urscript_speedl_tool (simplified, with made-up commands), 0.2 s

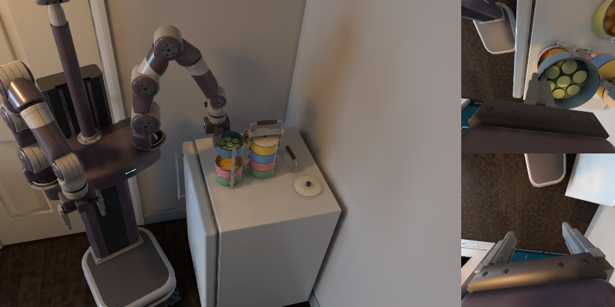R -406 1020 751, 0 100 0, 84 0 54, 94. L -13 1087 1180, 0 100 0, 97 0 24, 4. Base. Camera 1303, 3 70 72, 100 -4 0

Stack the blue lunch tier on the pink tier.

right: speedl(in_tool([-0.001, 0.003, 0.000, 0.00, 0.00, 0.00]), a=5)
right: rq_move(0)
left: speedl(in_tool([0.000, 0.003, 0.173, 0.00, 0.00, 0.00]), a=5)
left: rq_move(255)
set_base([0.000, 0.000, 0.00])
